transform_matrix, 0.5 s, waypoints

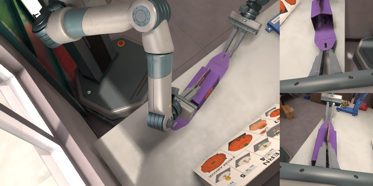R 619 -134 95, 11 81 -57, 99 -14 0, 4. L 654 105 19, -11 -76 -65, -99 14 0, 17. Camera 810 -578 1200, -31 27 -91, 86 49 -15
right matrix: 0.081 0.990 0.115 0.619 0.565 -0.141 0.813 -0.134 0.821 -0.001 -0.571 0.095; gripper: 0.004
left matrix: -0.095 -0.990 -0.105 0.654 -0.639 0.141 -0.756 0.105 0.763 -0.005 -0.646 0.019; gripper: 0.017

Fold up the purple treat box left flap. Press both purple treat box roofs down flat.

right matrix: 0.093 0.988 0.124 0.619 0.566 -0.154 0.810 -0.134 0.819 -0.005 -0.573 0.082
left matrix: -0.095 -0.990 -0.105 0.650 -0.638 0.141 -0.757 0.079 0.764 -0.005 -0.645 0.071
